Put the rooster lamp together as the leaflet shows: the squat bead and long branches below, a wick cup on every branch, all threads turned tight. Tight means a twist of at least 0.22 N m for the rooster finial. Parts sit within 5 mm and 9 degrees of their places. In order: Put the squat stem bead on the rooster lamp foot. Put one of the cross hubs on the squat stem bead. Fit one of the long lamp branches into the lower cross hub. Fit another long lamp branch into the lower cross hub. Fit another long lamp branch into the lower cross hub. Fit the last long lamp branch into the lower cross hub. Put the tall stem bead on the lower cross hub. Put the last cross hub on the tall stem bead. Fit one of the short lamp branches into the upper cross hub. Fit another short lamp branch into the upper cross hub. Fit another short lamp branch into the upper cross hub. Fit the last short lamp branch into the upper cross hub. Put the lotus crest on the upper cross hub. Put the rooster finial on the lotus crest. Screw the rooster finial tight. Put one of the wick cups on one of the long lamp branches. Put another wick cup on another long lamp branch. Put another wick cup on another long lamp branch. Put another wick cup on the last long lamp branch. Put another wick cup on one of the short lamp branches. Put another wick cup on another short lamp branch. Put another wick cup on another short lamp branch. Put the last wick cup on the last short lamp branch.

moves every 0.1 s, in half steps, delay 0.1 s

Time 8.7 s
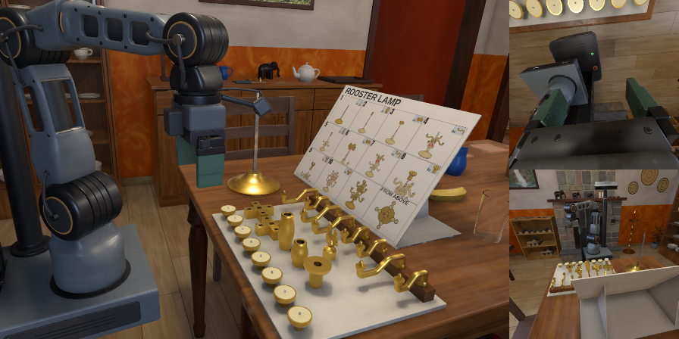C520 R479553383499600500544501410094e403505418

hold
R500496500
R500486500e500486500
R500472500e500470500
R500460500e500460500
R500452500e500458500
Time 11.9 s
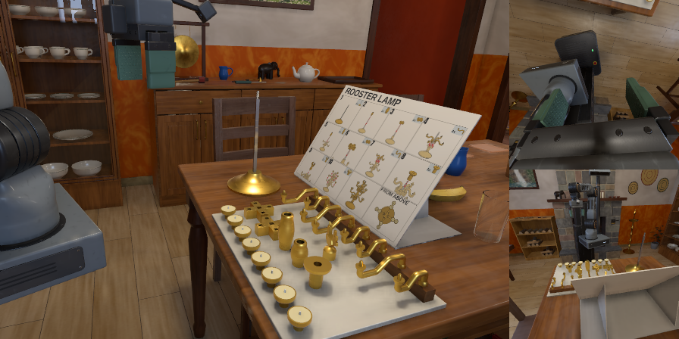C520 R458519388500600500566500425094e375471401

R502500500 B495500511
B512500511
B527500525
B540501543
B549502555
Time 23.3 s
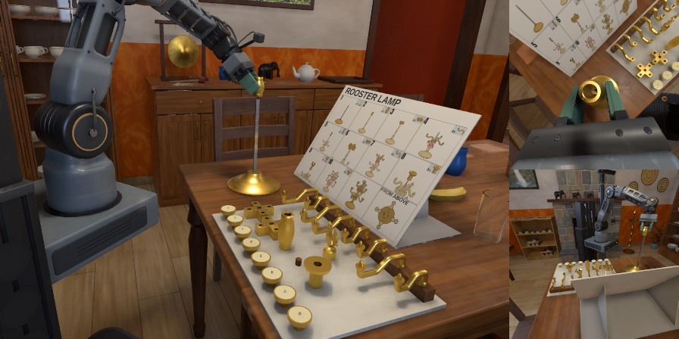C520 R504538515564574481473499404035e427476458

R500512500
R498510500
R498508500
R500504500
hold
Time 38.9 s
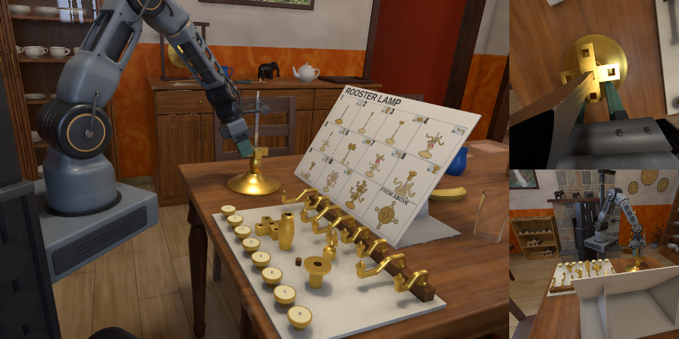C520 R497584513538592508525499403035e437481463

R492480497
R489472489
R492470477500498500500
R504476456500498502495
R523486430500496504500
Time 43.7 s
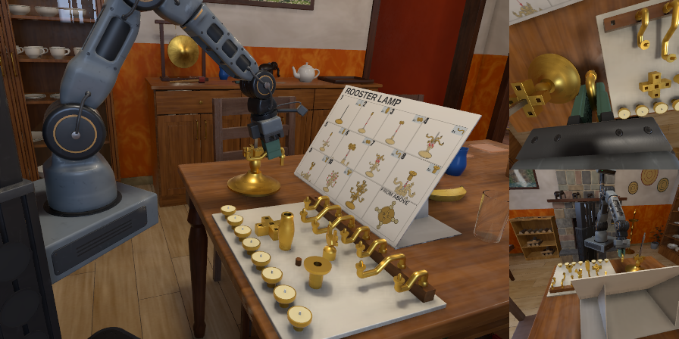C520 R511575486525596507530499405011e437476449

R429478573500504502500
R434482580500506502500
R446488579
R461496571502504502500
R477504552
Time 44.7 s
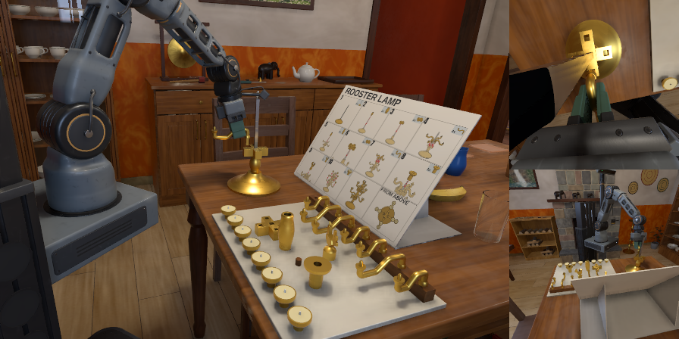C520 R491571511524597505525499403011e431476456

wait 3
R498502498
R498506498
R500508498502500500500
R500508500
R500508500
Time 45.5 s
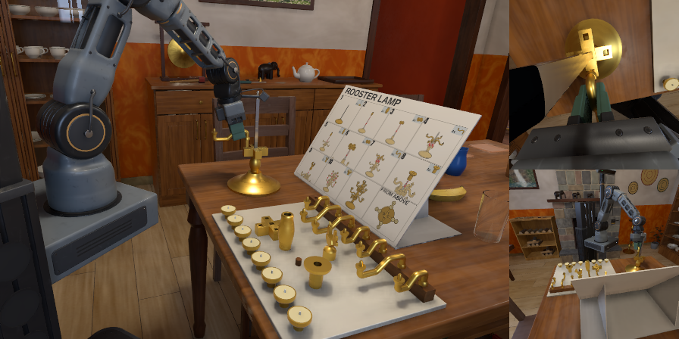C520 R491573511524597506525500403011e432477457

R500510500
R500512500
R500512500
R500514500
R500518500
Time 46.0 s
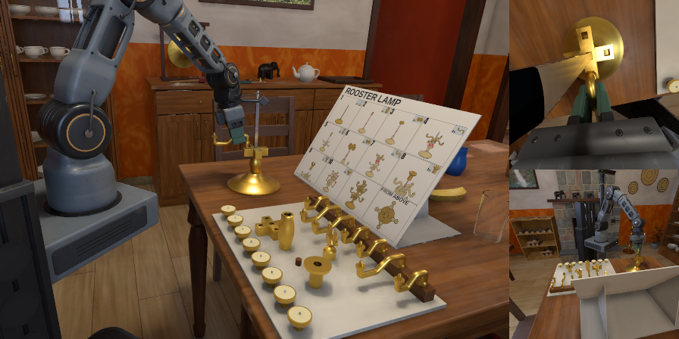C520 R491577511524597506525500403011e433478458

R500518500
R500514500
hold
hold
R500502500500500500514
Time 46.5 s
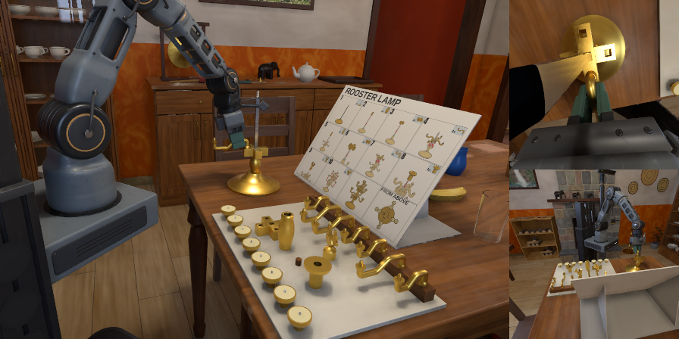C520 R491579511524597506525500403011e434478459

hold
hold
hold
hold
hold
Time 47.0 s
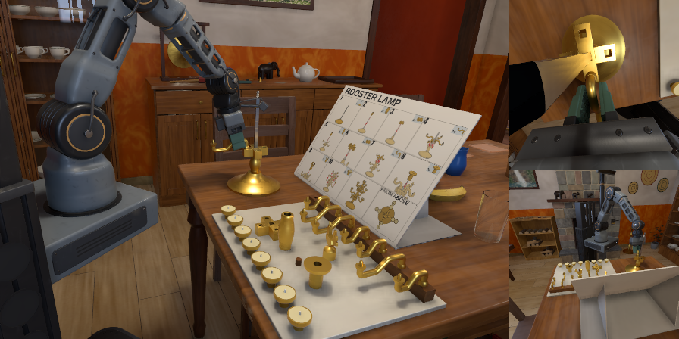C520 R491580511524597506525500403023e434478459

R500498498
R496486498
R494472497
R497460492
R506456482500500500504
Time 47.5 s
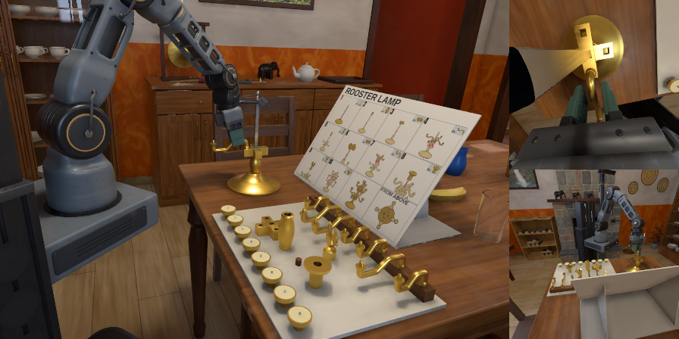C520 R490574510524597506525500403025e432477456

R528462460
R552474439498498500500
R567486428498496500500
R571496427500496500500
R572506425
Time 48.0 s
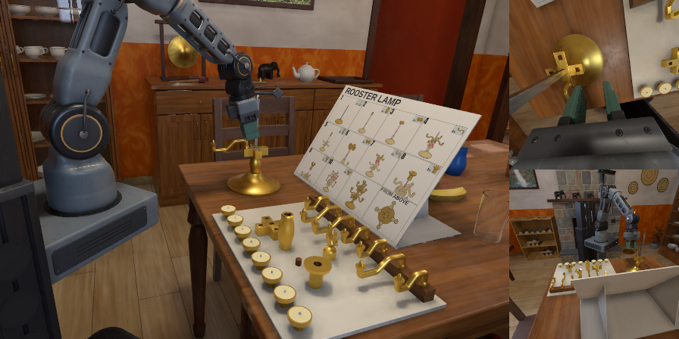C520 R502568496524597507527500404029e432475450

R574512425500496498500
R573516427
R571522427498498498500
R571528428498496498500
R569532428
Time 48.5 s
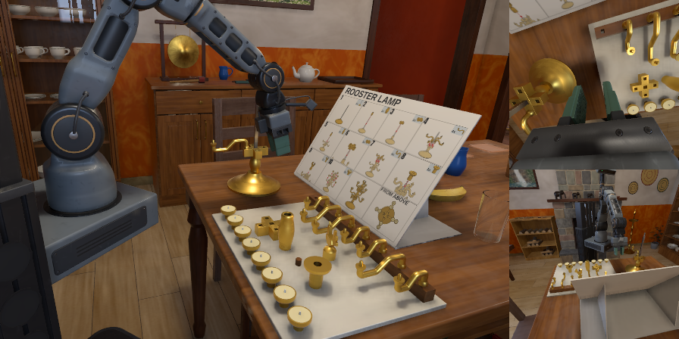C520 R522572476524597508530500405029e442478446

R569538430500498500500
R569542432500496500500
R567546434500496498500
R562550438
R553550447498498498500
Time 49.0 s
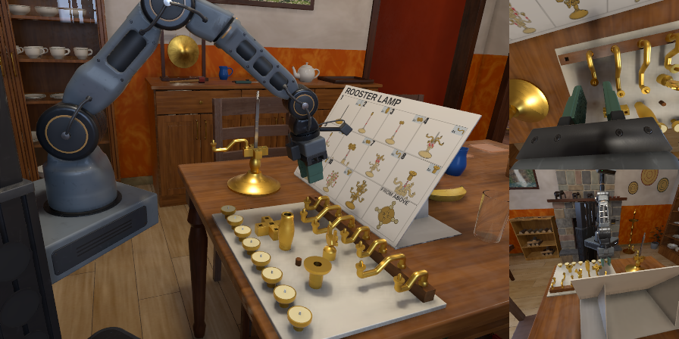C520 R542585456524597509533500406029e461489440

R544548456
R531538473500498498500
R517526488
R507512495
hold
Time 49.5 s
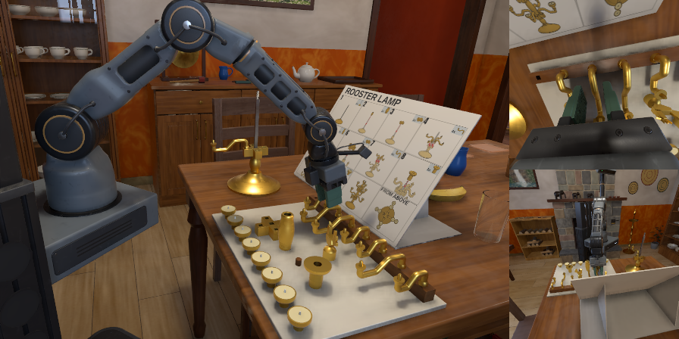C520 R549594449525596509535500406029e468496438

hold
hold
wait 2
R502510502
R502522504
R504532504
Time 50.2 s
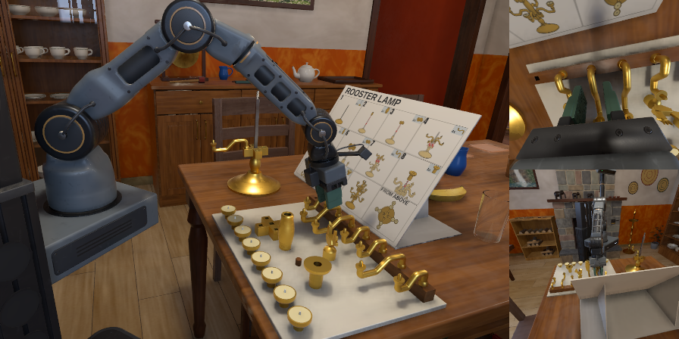C520 R550594449525596509535500406029e469497438

R504536502
R504528500
R502516500500500500470
R500508500
hold
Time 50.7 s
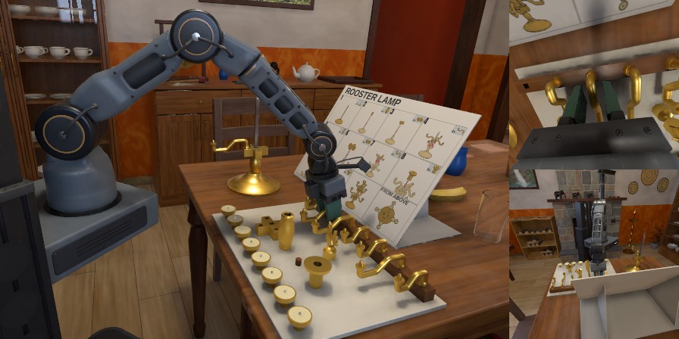C520 R550602449525596509535500406029e472501438

hold
R500500500
hold
hold
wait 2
R500486500
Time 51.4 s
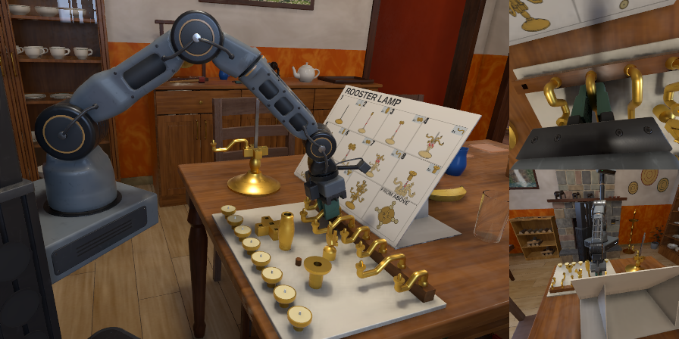C520 R550602449525596509535500406012e472501438

R500470502
R500452504500506498500
R497442512500512500500
R493432533500520500500
R489428551500530500500
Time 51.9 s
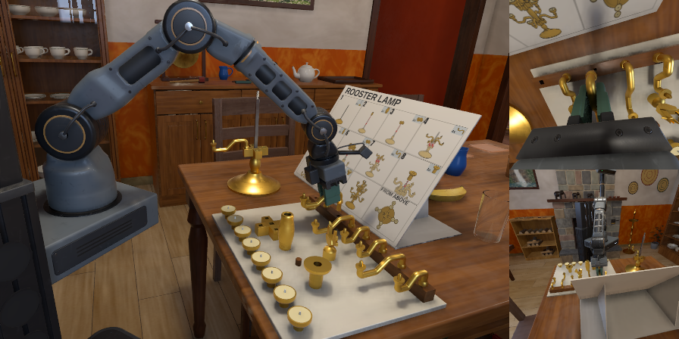C520 R550592451526596507528500404012e469497439

R486428563500534500500
R485430569500534502500
R487434573500536502500
R487436575500536500500
R485438575500536500500
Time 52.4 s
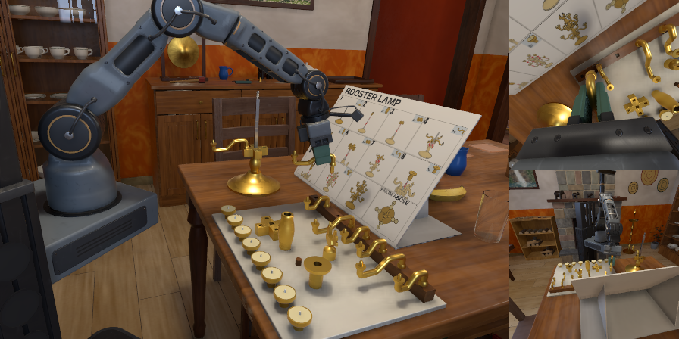C520 R546573470526596498496499400012e460490447

R483440577500536500500
R481444576500534500500
R478446578500534502500
R474448580500536502500
R470454580500536500500
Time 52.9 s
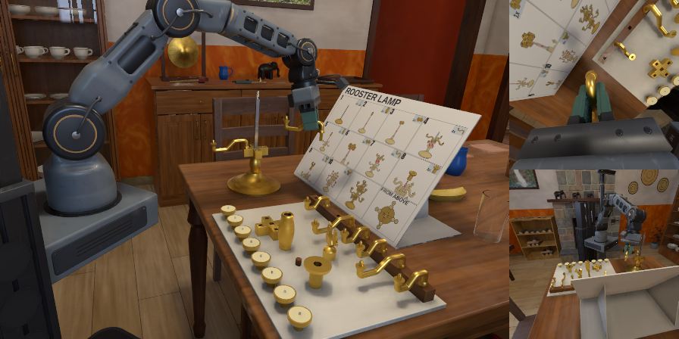C520 R541557491524597489463498407012e457490456

R464460579502536500500
R460464579502536500500
R453474576502534500500
R445484573502534500500
R435498566500536500500
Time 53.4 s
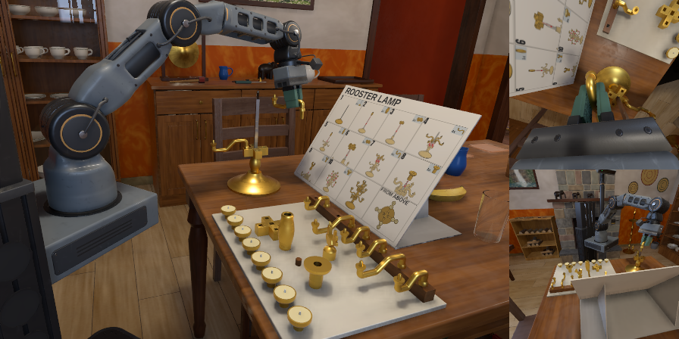C520 R530547513519597482434499425012e455495468

R428512557500536502500
R425528547502534502500
R426542535502534500500
R431556526502536500500
R438564518502534500500
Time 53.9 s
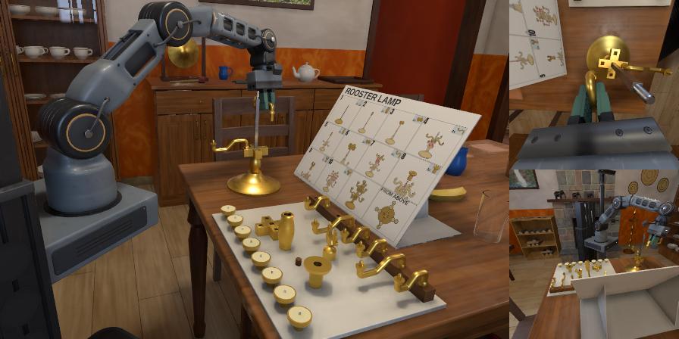C520 R510555526512597477413499451012e449495475

R455566510502530500500
R470560503502526500500
R484546500502518500500
R494528501500510500500
R498512500500506502500
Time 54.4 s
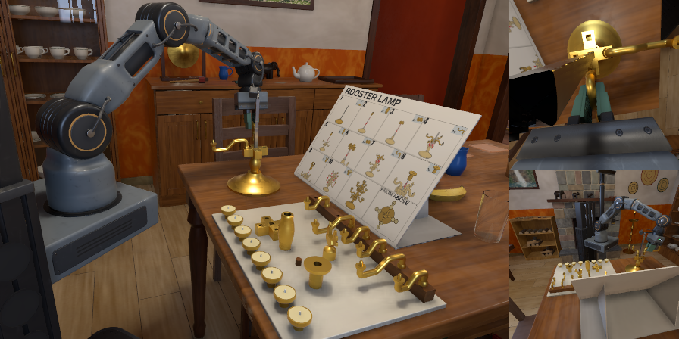C520 R501571528507597475403500474012e446496478

hold
hold
hold
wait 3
R500502500
R500504500
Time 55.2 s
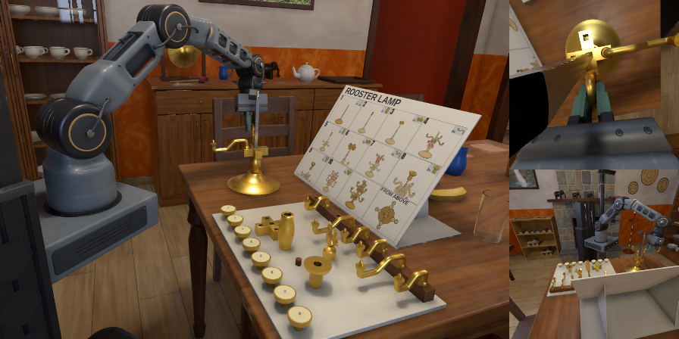C520 R501571528506597475403499475012e447496478

R500506500
R500506500
R500508500
R500510500
R500512500
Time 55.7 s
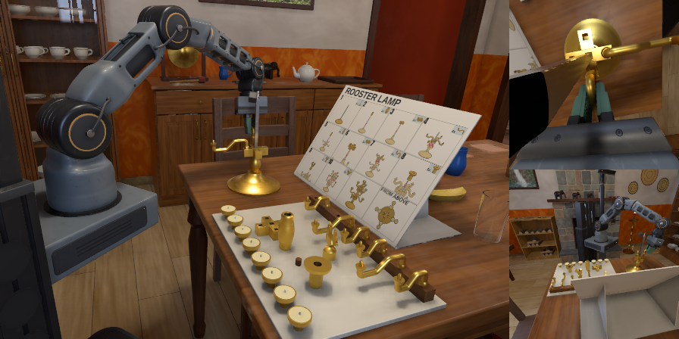C520 R501573528506597475403499475012e447497478

R500512500
R500514500
R500518500
R500518500
R500514498
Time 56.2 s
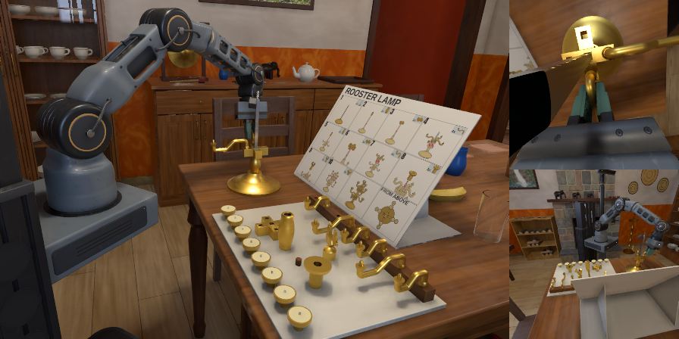C520 R501578528506597475403499475012e448498479

R500508498
hold
hold
R500502498500500500514
hold
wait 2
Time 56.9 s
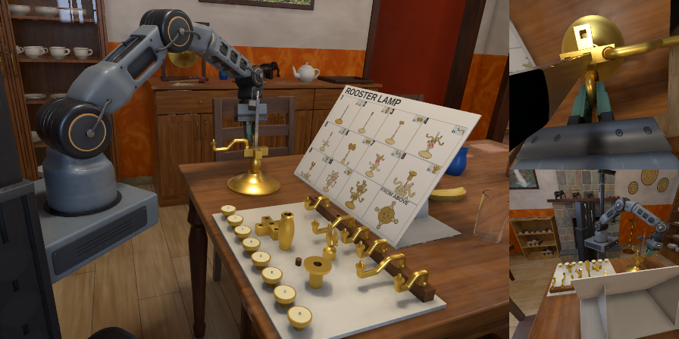C520 R501579527506597475403500475016e448499480

hold
R500500502
R500492504
R497480506
R497464508500496500500
